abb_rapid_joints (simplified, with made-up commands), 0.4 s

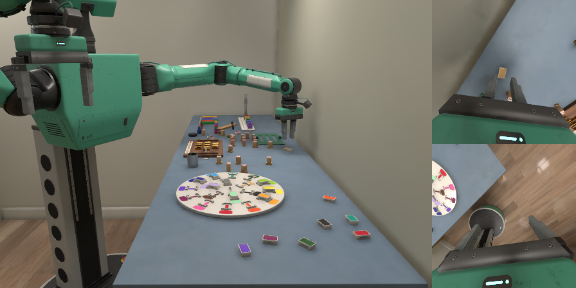R joints 147 66 -124 115 -63 99 -135, 451 -361 310, 0 0 -100, 0 -100 0, 110. L joints 98 73 -105 85 93 -82 -20, 571 571 68, 0 -1 -100, -52 -85 1, 30. Torso joints 570. Base. Camera 1021 -722 387, -51 82 -25, 85 53 -1
T_ROB_R: MoveAbsJ [146.9,65.6,-123.8,115.3,-62.6,98.6,-134.9], v10, fine, tool0;
T_ROB_R: g_MoveTo 110.0;
T_ROB_L: MoveAbsJ [98.0,73.2,-105.1,85.5,93.3,-82.4,-19.9], v10, fine, tool0;
T_ROB_L: g_MoveTo 29.5;
Set_torso [569.5];
Set_base [0.0,0.0,0.0];

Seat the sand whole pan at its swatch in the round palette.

T_ROB_R: MoveAbsJ [146.9,65.6,-123.8,115.4,-62.7,98.6,-134.9], v10, fine, tool0;
T_ROB_L: MoveAbsJ [96.5,73.5,-105.2,84.7,92.9,-80.8,-21.9], v50, fine, tool0;
Set_base [-0.1,0.1,0.0];
